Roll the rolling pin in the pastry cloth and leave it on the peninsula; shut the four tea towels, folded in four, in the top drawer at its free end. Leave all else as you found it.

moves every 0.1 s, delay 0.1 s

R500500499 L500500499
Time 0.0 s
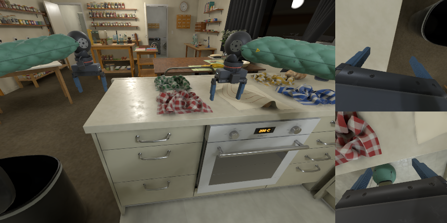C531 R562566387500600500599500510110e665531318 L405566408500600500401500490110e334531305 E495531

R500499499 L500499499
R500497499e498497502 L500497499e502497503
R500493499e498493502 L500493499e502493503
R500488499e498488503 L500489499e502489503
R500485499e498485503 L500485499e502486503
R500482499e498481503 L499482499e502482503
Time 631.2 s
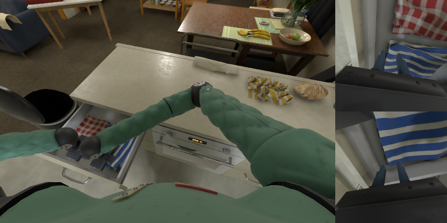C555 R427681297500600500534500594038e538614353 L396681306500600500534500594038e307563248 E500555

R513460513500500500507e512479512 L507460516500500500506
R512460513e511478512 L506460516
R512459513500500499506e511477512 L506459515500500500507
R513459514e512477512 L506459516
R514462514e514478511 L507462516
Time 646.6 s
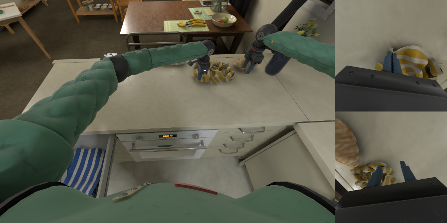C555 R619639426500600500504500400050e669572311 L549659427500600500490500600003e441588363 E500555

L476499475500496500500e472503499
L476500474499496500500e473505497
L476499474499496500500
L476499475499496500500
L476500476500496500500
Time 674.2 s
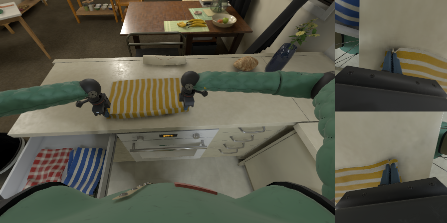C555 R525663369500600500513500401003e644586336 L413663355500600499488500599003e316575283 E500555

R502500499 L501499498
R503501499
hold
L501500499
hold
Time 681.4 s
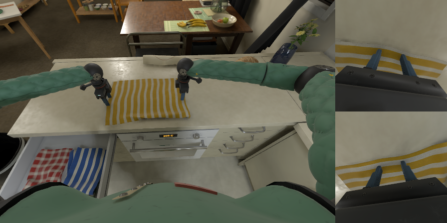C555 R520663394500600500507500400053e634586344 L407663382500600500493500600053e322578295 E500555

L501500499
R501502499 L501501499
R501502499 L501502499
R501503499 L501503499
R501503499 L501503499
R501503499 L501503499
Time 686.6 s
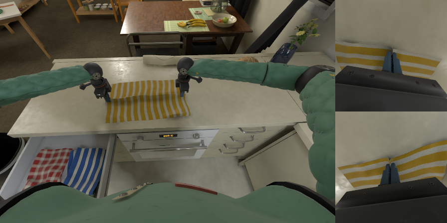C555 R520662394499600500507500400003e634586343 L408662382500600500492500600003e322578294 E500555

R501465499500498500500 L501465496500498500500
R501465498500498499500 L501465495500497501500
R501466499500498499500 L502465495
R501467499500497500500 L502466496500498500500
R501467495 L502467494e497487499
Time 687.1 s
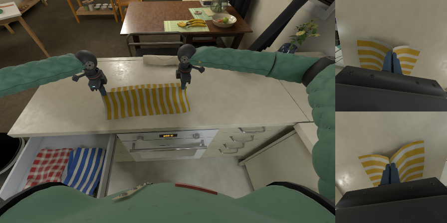C555 R520644394500600500511500401003e636578345 L408644381500600500489500599003e320573292 E500555

R502468491 L501468491
R502470489 L501469489
R501468489 L502468488
R501468489e502483502 L502468489
R501471488 L501471489
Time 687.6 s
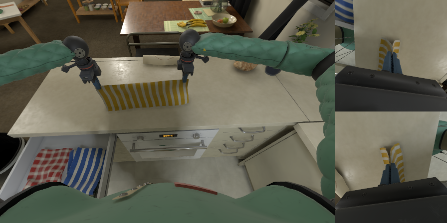C555 R521627390500600501512501401003e638571345 L408627376500600500488500599003e317567289 E500555

R502480483 L501479483
R502490476 L502490476
R502495474 L502495474
R502496474 L501496474
R502497474 L502496474
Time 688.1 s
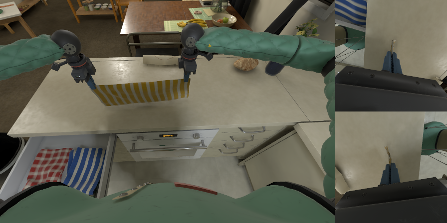C555 R521619380500600501512501401003e641566343 L409619366500600500488500599003e314563284 E500555

R502497473 L502496473e495492488
R502496474 L502496474
R502496476 L501496476
R501498484 L501498484
hold
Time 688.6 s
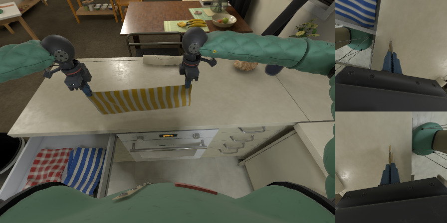C555 R522617368500600501512501401003e644566341 L409617354500600500488500599003e311560276 E500555

L501500499
hold
hold
hold
hold
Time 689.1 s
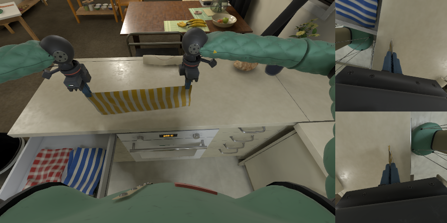C555 R522617367500600500512500401003e645566341 L409617353500600500488500599003e311560275 E500555

hold
hold
hold
hold
hold
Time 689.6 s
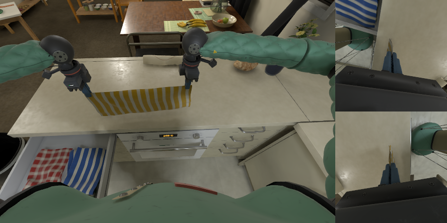C555 R522617367500600500512500401003e645566341 L409617353500600500488500599003e311560275 E500555

hold
hold
R502505493 L501505493
R502510487 L502510486
R502513483 L502512483
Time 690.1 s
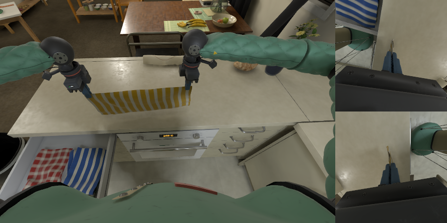C555 R522618365500600500512500401003e645566341 L409618352500600500488500599003e311560274 E500555

R502513485 L502513484500499500500
R502515493 L501514493
R501516502 L501515503
R500516508e496504502 L500516508
R500516509499500500500 L500516508
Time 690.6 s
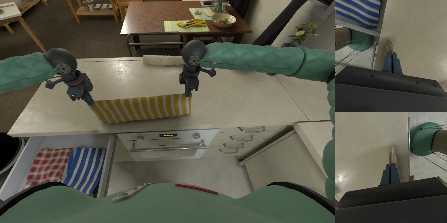C555 R522625363500600500513500401003e646570340 L409625349500600500487500599003e310561272 E500555

R500516511497500500500 L500515510498500500500
R500517513496500499500 L500516514496500500500
R500517516495500499500 L499516516494500500500
R499516517494500499500 L499517517494500500500
R499516516494500500500 L499516516495500499500
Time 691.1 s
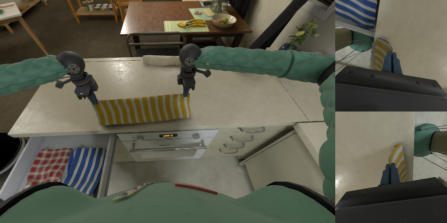C555 R521634370501600493512493401003e642574341 L408634356501600493487507599003e312565278 E500555

R499516515494500500500 L499516515495500499500
R500517515494500500500 L499516515494500500500
R500516516494500499500 L500515516494500500500
R499516516495500499500 L499515517494500500500
R499516516495500499500 L499516516494500499500
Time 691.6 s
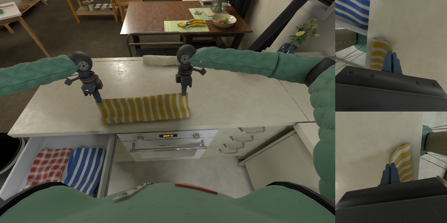C555 R520642379503598482512481402003e637578344 L407642365502598482488518598003e317570287 E500555

R499516516494500500500 L499516515495500499500
R499515516494500500500 L499515516495500500500e511506520
R500515516495500499500 L499515516494500500500
R500516515494500499500 L500515516494500499500
R499514514492500499500 L500514515493500499500
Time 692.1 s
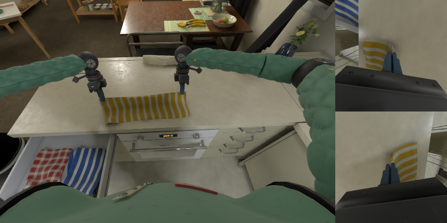C555 R519650387504596471512471405003e630582347 L406651374503596471488529595003e322574296 E500555

R499512514491500499500 L499512513491500499500
R499511513490500499500 L499511512490500499500
R500512513490500499500 L499511513489500499500
R500511512490500499500 L500511513489500500500
R500511513490500499500 L500511513490500500500
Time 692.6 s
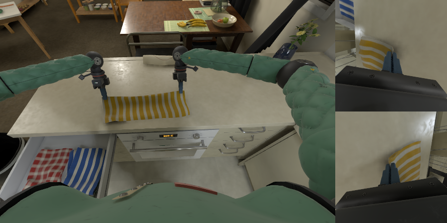C555 R518657395506589455511455412003e620586351 L405657381506589455489546588003e329579305 E500555

R500511513489500499500 L500511513490500499500
R500510512490500499500 L500510512490500499500
R500507507494500499500 L500506507
L501502502498500500500
hold
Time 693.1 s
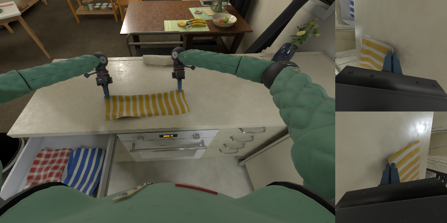C555 R518662400507581442510441420003e610590354 L405661386507581442490558581003e337584314 E500555

L501499498
hold
hold
hold
hold
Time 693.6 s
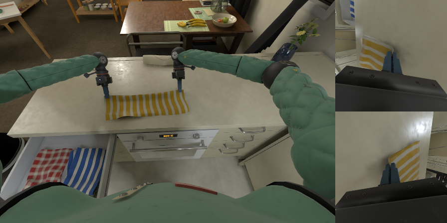C555 R518661400507581442510442419003e610590355 L405661387507581442490558581003e337584314 E500555

hold
R500500504 L500500504
R500500510 L500500509
R499500513 L500500512
R499501512 L500500512
R499500511500500500500 L500500511500501500500
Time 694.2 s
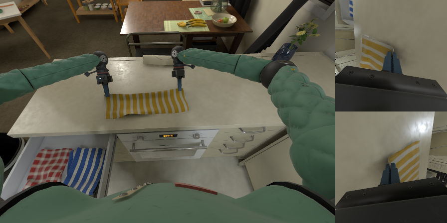C555 R517661404507581442510441420003e607589356 L405661390507581442490558580003e339584316 E500555

R500500511 L499500511e512500514
R500500512 L500500511e512499514
R499500511 L500500511
R500500506 L500499507
L500499502
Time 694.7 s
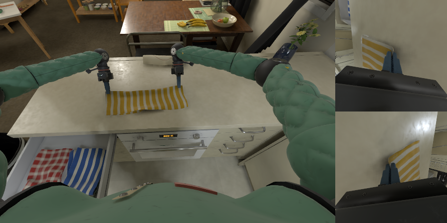C555 R516661411507581442510441420003e602589358 L404661396507581442490559580003e342584321 E500555

hold
R501500499
hold
hold
R501501500 L501500500
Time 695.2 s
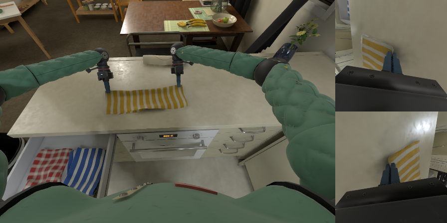C555 R516661411507581442510441420003e602589358 L404661397507581442490558581003e342584321 E500555

R501501504 L501500504
R500500508 L500500508
R499500510501500500500 L500500510501500501500
R499501511502500500500 L499500511
R499501510 L499500511501500500500
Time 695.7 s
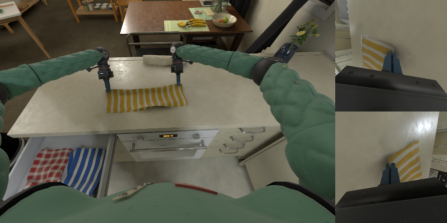C555 R516661414507581442510442419003e599588359 L403661400507581442490558581003e344584323 E500555

R500500510502500501500 L500500511502500500500
R500500511 L500500510
R500500511 L500500510
R499500511501500500500 L499501511501500501500
R499500511502500500500 L499501511
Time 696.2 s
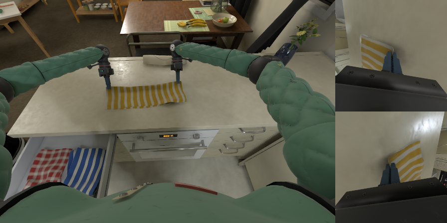C555 R515662421506583444510443418003e595588360 L403661406507582444490557582003e347584326 E500555

R500500511 L499500510502500500500
R500500509501500500500 L501499509
R500500505501500500500 L501499506
L501500502
hold
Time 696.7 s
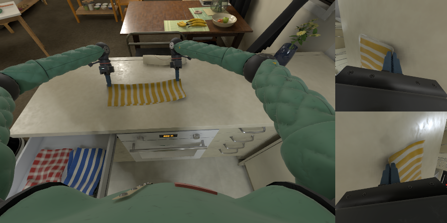C555 R514662426507584446510445417003e591587361 L402661412507583445490555583003e351584328 E500555

hold
R501500499500500500510 L501500498500500500510
R501500499500500500511 L501500499500499500511
hold
R501500499500500500507 L500499499501500500506
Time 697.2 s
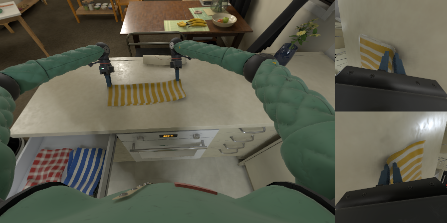C555 R514662426507584446510445417014e591587361 L402662412507584445490555583014e350585328 E500555

hold
R501499499 L501498499
R500493503502500501500 L501494503502500500500
R500487508504500501500 L500488508503500501500e505492507
R500484511504500500500 L499484510504500501500
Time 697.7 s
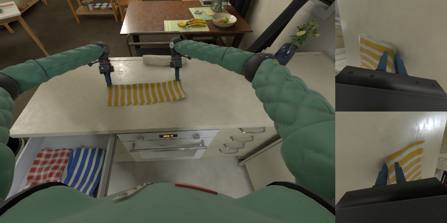C555 R514661427506584446510446416021e591586362 L402661412507584447490554584020e350584328 E500555

R500485510504500500500 L500483511504500501500
R499484510504500501500 L499484510504500500500
R500485509504500501500 L500485510504500500500
R500491505 L500490506
hold
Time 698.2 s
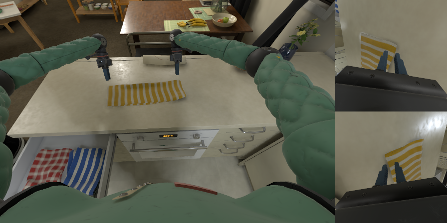C555 R514652433506588453511452413021e591581363 L401652418506588453489548587020e349579329 E500555

hold
R501500499
R501499498501499500505 L502499498501501500506
R500496492503494503500 L504496498503505499500
R499492485506489505510 L506492499506510498512
R499490482507487506500e519492496 L508489499508513497500
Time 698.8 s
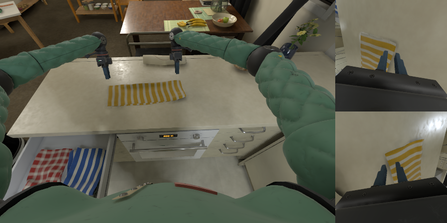C555 R513651432506589455515455412026e593580363 L401651419505589455492546589021e349578329 E500555

R499489482507487506506 L508488499508514496506
R499489482507487506500 L508489499508514496500
R498490482507486506506 L508490499508514497506
R498491483506487507500 L508490499508514497500
R498490483506487507507 L508490499508514496506e497494499
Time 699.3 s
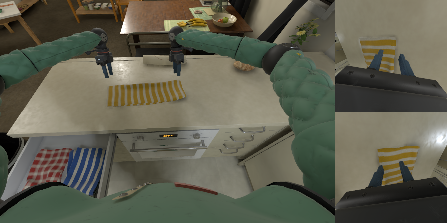C555 R512645423505595469540469414044e606576360 L405645419501594467517532593044e345576326 E500555

R499490482507487506500 L508490499508513496500
R497490481507486506503 L510490499508513497504
R494494480505486505500 L514493497506514497500
R491497479504485503504 L517496495504515498504
R489499479504484502500 L518499495504515499500
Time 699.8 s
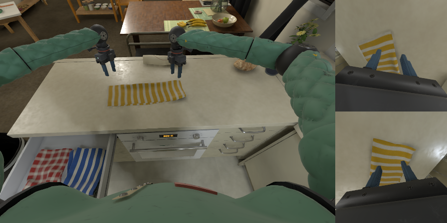C555 R510640414501598480563484424054e615574357 L410640419500598480542518589054e342573324 E500555

R487499477504484502503 L520499495504516499503
R488499477503484502500 L520499494504515498500
R488499477503484502504 L520498494504515498504
R488498478504484502500 L519499494504515499500e505500505
R488498478504484501503 L520499495504515499503e506497507
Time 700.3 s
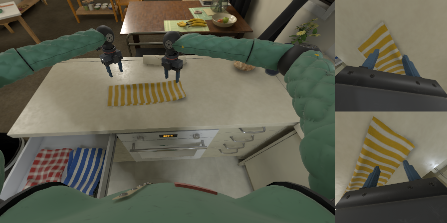C555 R503640402502599488584492447065e616574356 L420639417498599488567510573065e343573325 E500555

R488499477504484501500 L521498495504516498500e506500506
R488499478503485502504 L520497495504515498504e506503505
R488499477503484502500 L520498494504515499500e506503505
R488499478504484502504 L520499494504515499503e506501506
R487499477504484502500 L520499495504515498500
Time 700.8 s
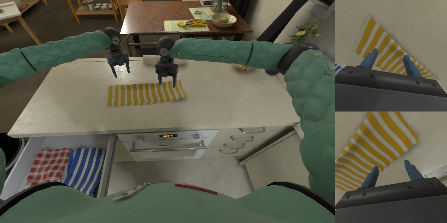C555 R497639392502600495595497470072e615573357 L429639415498600495584504555072e344573326 E500555

R487499479503485502500 L519498495503514498500
R485502484502489501500 L519501494502511499500
R482505489501492501503 L520505494501508500504
R481506492500494500500 L520507495500506500500
R480506492500495500500 L520506495500505500500
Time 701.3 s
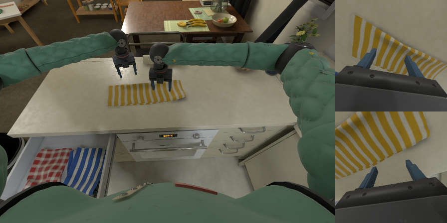C555 R489639383500600501600500493079e612574358 L439639413499600500594500535079e346574328 E500555

R480506492500495500500 L520506495500505500500
R480506492500494500503 L520506494500506500503
R481506492500494500500 L520506494500506500500
R480506492500494500500 L519506494500505500500
R480506493500494501500 L519506495500505500500e513503510
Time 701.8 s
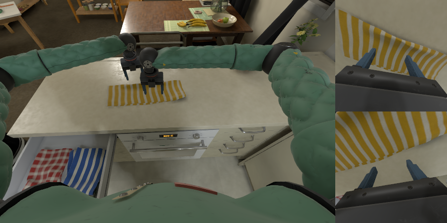C555 R478642379500600500600500504082e602576362 L449642411500600500597500525082e351576332 E500555

R480506492500494501504 L520506495500505500503e513502510
R481507492500495500500 L520506495500505500500
R481506492500495500500 L519506494500505500500
R489504495 L512504496
hold
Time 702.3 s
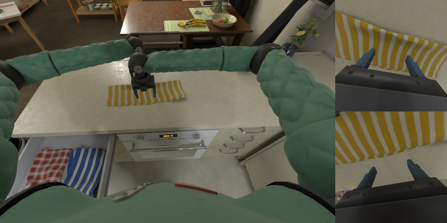C555 R467646376500600500599500514086e591578364 L459646409500600500599500516085e357578336 E500555

hold
R501500499
hold
L500500499500501500500
hold
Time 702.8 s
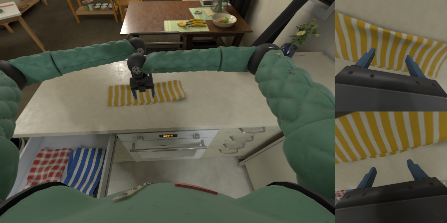C555 R466646375500600500599500514086e590578364 L460646408500600500599500515085e357578337 E500555

R500500499
hold
R501500499
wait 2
R501508503501499500500 L501507502
R500516508 L501515506
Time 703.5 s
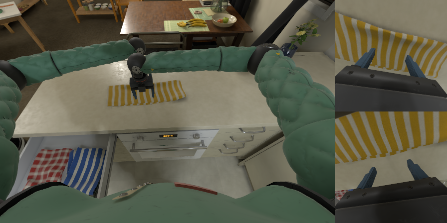C555 R466646375500600500599500514086e590578364 L460646408500600500599500515085e357578337 E500555

R500520510 L501520508
R500518511 L500519509
R501518510 L501518508501500500500
R501519509 L500518508
R500517507 L500516507
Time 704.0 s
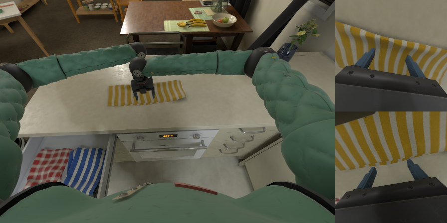C555 R466656381500600500599500515086e588583363 L459656413500600500599500515085e361583338 E500555

R499515507 L499514506
R499513507 L500512506
R500512505 L500512505
R500507503 L500508503
hold
